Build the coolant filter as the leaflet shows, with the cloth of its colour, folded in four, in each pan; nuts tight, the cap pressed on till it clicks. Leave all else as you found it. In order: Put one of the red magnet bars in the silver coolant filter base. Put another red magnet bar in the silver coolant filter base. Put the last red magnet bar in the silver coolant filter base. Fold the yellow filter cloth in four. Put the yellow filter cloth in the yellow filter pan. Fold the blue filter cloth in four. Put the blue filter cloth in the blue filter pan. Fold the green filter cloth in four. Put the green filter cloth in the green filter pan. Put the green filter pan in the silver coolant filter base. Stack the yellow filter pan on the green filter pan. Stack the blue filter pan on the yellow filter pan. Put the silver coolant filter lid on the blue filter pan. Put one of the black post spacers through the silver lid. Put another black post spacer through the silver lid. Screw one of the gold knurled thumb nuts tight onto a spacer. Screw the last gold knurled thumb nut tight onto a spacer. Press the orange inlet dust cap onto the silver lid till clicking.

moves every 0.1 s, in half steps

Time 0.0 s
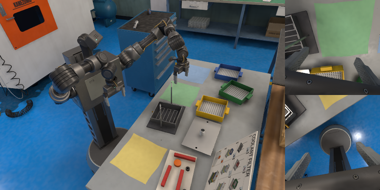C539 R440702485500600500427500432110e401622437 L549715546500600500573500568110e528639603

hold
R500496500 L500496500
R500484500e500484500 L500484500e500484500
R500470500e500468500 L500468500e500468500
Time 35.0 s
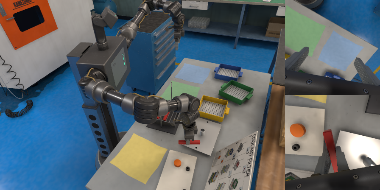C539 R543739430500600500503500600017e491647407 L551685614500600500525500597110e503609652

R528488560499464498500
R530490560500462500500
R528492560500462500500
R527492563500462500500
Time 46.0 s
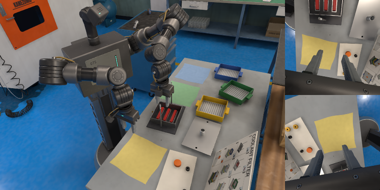C539 R466683408500600500416500555046e406597411 L509683448500600500584500445046e532589502

B499500480
B499500492
R505498503 L503500503
hold
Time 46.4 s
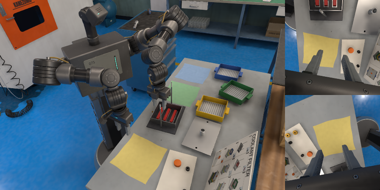C539 R462683407500600500418500558046e401597412 L506683445500600500582500442046e531589498

hold
hold
hold
hold
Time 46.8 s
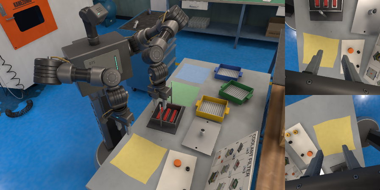C539 R462683407500600500418500558046e402597412 L506683445500600500582500442046e531589499

hold
hold
R506512494 L501512496
R512528486500500500497 L498528488
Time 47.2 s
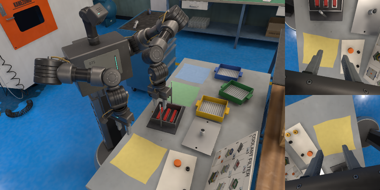C539 R463683407500600500418500558046e402597412 L506684445500600500582500442046e531590498

R519546475500498500500 L498546480500498500500
R525560467 L498560475500498500497
R531576465500498500500 L499574471500498500500
R534588462500498500500 L498586469500498500500e493556454
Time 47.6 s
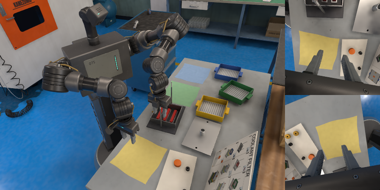C539 R467693402500600501418500557043e409606411 L506693441500600500582500443045e531598491

R534598462 L498598469500498500500e493566452
R530600463497498499500 L498600469500498500500e493572454
R527606466497498499497 L498606473498498501500e501588458
R524606471 L499606477498498501497e505596465
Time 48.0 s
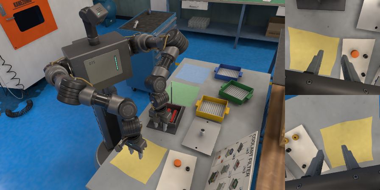C539 R474716393500600500417500555043e419622411 L506717434500600500583500444043e530614481

R522608478500498500500 L499608484
R517610482 L500608485500498500500e498596473
R511602488499498498500e525594511 L499600490e496592482
R506592492 L498590492e498580486
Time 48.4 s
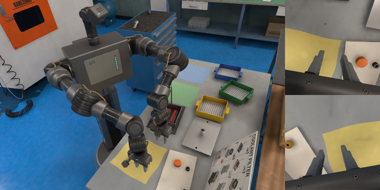C539 R478739389500600501416499554040e426641413 L506739431499600501584501445040e530634475

R503578495 L497576497
R501560497 L500560500
R501550502 L501550502
R501544502 L500544500
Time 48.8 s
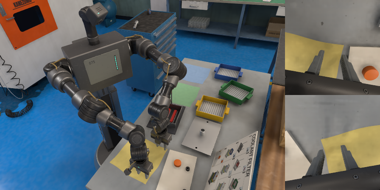C539 R478751388500600501416500554040e429653416 L506752430500600501584501445040e528645474

R500534500 L500534500
R499522498 L500522500
R500514500 L498514501e504520505
R501512502 L498510501e503520503
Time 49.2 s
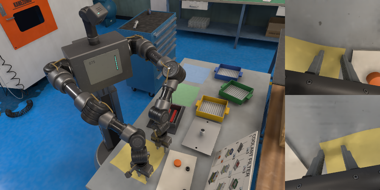C539 R478758388500600500416500554040e430658418 L505758430500600500584500445040e528650473

L501506502e503512503
Le503506503
hold
hold
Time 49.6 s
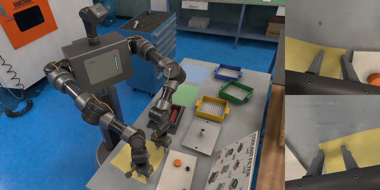C539 R478759389500600500416500554040e430659418 L505759430500600500584500445040e528652474

R500500500500500500492 L500502500500500500493
hold
R500502500 L500502500500500500493
hold
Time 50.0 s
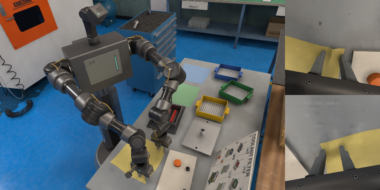C539 R478759388500600500416500554032e430659418 L505759430500600500584500445033e528652474

hold
R500502500500500500493 L500502500500500500492
hold
hold
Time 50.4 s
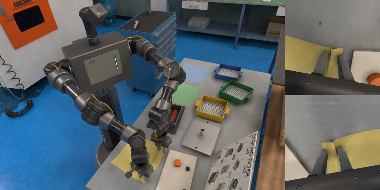C539 R478759388500600500416500554025e430659418 L505759430500600500584500445025e528652474

hold
R500502500500500500494 L500502500500500500495
hold
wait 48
R500502500500500500493 L500502500500500500492
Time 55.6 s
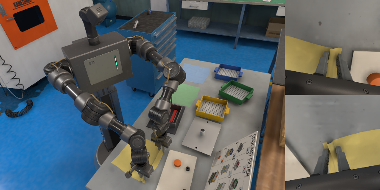C539 R478759388500600500416500554019e430659418 L505759430500600500584500445020e528652474

hold
hold
hold
R500502500500500500494 L500502500500500500494
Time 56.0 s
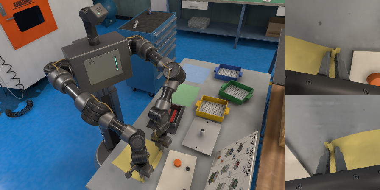C539 R478759389500600500416500554008e430659418 L505759430500600500584500445008e528652474

R500502500500500500494 L500502500500500500494
hold
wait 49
R496488501499500498500 L497488503499500498500
R493472504497500497500 L493472504496500495500
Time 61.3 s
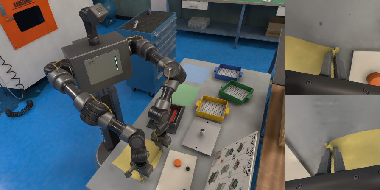C539 R478758389501600499416501554008e429658417 L505757431501600499584499445007e529652474

R489458506496500493500 L489460506496500493500
R484454509495500491500 L483456512495500491500
R477454514494500489500 L478456516495500491500e499462496
R472460517493500490500 L474460517493500492500
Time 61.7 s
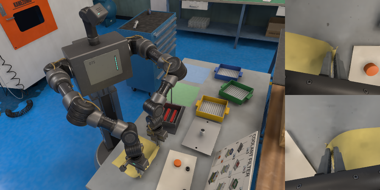C539 R475750391507600496416508554008e419647408 L502750433506600496584492446007e529645474

R469464521493500492500 L471464520493500492500
R468470523495500491500 L467470521495500491500
R464474524495500491500 L464474524495500491500
R462476525495500491500 L462476525495500491500
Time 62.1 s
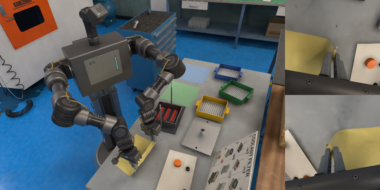C539 R468743395513599491417516553008e407640401 L495743437513599491583484446007e527640473

R460482526496500493500 L460482526495500491500
R461490527496500493500 L461492527495500491500e457488478
R461500527495500491500 L459500528495500491500e452496475
R461510527495500491500 L461508527495500491500
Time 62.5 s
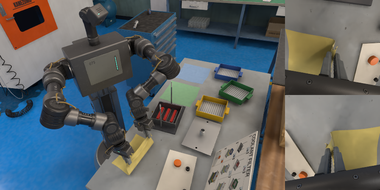C539 R459741401520597487419524553008e398637397 L486741443520597487581476447007e519637469

R460516526495500491500 L460516526495500491500
R460522526495500491500 L462522525495500491500
R463524522495500491500 L464524524495500491500
R467528521495500491500 L467528521494500489500
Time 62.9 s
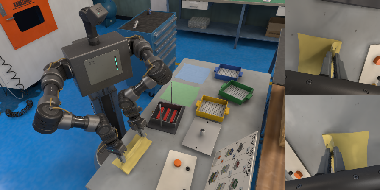C539 R451745406526595483420531552008e390641394 L478745448526595483580468449007e509642464

R473530519495500491500 L473530519495500491500
R478530516496500493500 L478528516496500493500
R483528512496500495500e477536495 L483526512496500495500
R488526508e480538498 L486524509
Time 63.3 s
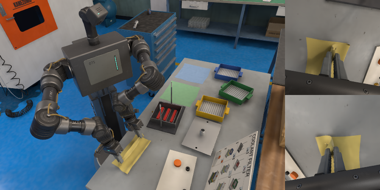C539 R446751409531593480422537551008e385647393 L474751451531593480578463450007e499648461

R489524506e478538497 L490524507
R491522505e483534499 L492522507
R495514504 L495514504
hold
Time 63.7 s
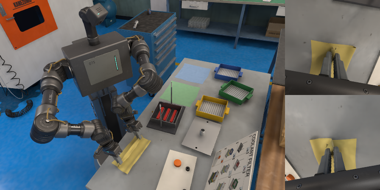C539 R445755410531593480422537551008e382654393 L472755452531593480578463450007e496652461

hold
hold
hold
R500498500499500498505 L500500500499500498506
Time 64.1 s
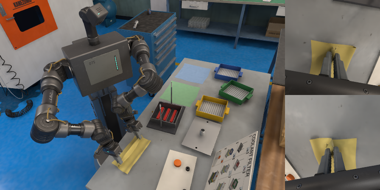C539 R445755410531593480422537551008e382654393 L472755452531593480578463450007e496652461

R500498500499500498519 L500498500499500498519
R500498500
R500496500500500500526 L500496500501500502529
R500496500 L501496502
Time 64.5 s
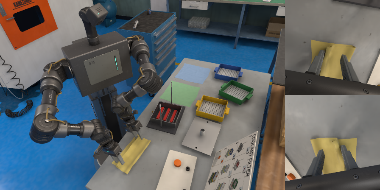C539 R445754410532593480422538550040e381654393 L472755452532593480578463450039e496652460

R500496500
L500498500
hold
hold
hold
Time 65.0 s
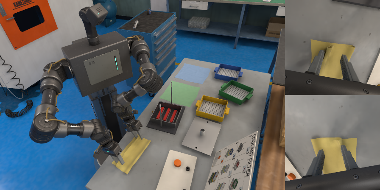C539 R445754410532593480422538550040e381653393 L472754452531593480578463449040e496651461

R499500503502500506500 L501500502501500504500
R499500503505500509503 L499500503504500507503
R499500503507500510500 L499502503507500510500
R498502501508500512500 L497502503509500514505
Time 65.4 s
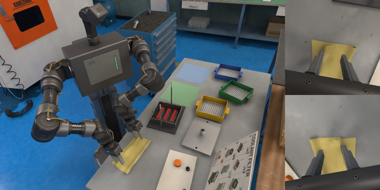C539 R445754410528594482421533551043e383652393 L472754452528594482579466449040e500651461

R496502501509500516500 L494502502509500516500
R495502504511500520504 L494502502510500518500
R496500506512500519500 L495502504512500519500e545496515
R496502506512500519500 L495502504512500519504
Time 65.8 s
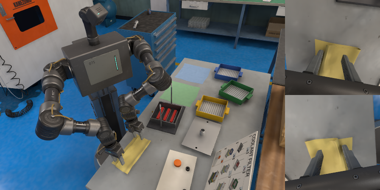C539 R444755411515598490417518553047e389650394 L471755453515598490583482447045e509651464

R494502502512500517500 L494502502512500517500
R494504502511500515503 L494502502511500515500
R494502502509500514500 L494502502509500514500
R495504504506500511500 L494504502506500511500
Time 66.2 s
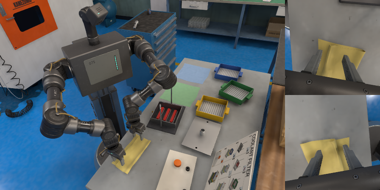C539 R443755411505600497416506554050e394649395 L470755453505600497584494446049e516652467

R497506503504500507500 L494506502504500507500
R495508504 L494508502504500505500
R493510504501500502500 L494510502
R493512504 L492512502
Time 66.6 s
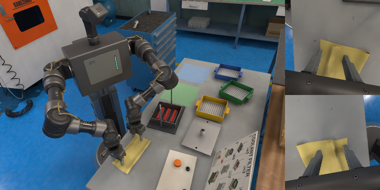C539 R442756412501600500416500554050e395650396 L469757453500600500584500446049e517654468

R492508507 L492508507
R488502508 L488504508
R486500509 L487500511
R484500509 L485498511
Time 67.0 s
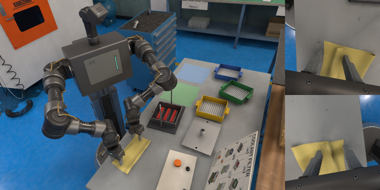C539 R440758413500600500416500554050e394651396 L466758455500600500584500446049e516655467

R485500511 L484498509
R485500511 L484500509
R487500511 L485500511
R486500509 L487500511
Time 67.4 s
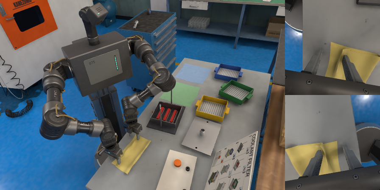C539 R436758416500600500416500554050e392651395 L463758457500600500584500446049e514656467

R491500505 L492500507
hold
hold
L500500500
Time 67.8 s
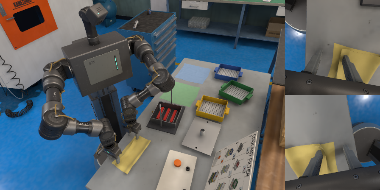C539 R435758416500600500416500554050e391651395 L462758458500600500584500446049e513656466

R500498500 L500498500
R502492499 L503492497
R507486496 L507486496
R514488491 L512488492
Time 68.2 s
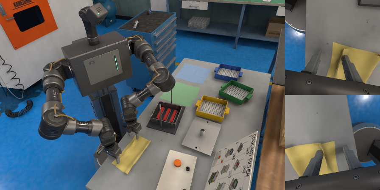C539 R435757416500600500416500554050e392650395 L462757457500600500584500446049e514655466

R520494489500500500496 L519496488500500500497
R521498487 L522500484e509490503
R522500484500500500494 L523500486500500500495
R519500488 L519500488
